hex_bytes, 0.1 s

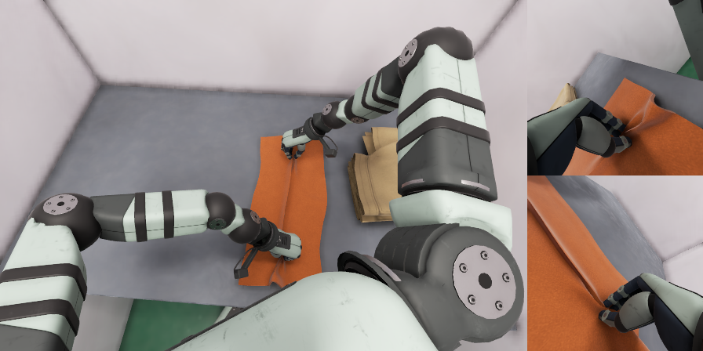R 86 672 455, 0 100 0, -100 0 8, 3, tips 14 25 105, 18 41 105, 3 40 105, -11 38 102. L 55 672 146, 0 100 1, -100 0 10, 6, tips 12 -23 105, 18 -42 105, 3 -40 106, -11 -39 102. Base. Head -26 60. Camera 1509, 0 87 49, 100 0 0

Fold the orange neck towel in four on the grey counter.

8017FB7E9800800800FF081483C7C97EF7D97E17FE7DA7F28008008007F88017EC800800800FFF81973179A7F48837BC8078427DE800800800800800800800800
